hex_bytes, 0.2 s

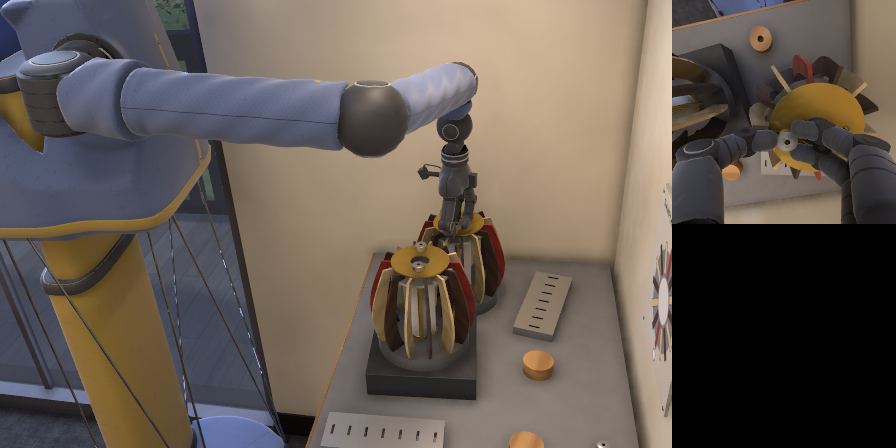R 197 855 1385, 0 100 0, 47 0 88, 13, tips 0 -18 158, 15 17 160, -15 18 160. Base. Camera 1071, -5 51 86, 100 10 0

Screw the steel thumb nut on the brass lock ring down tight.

80D808804800802CCBFFD800800800800800800800800800800800800
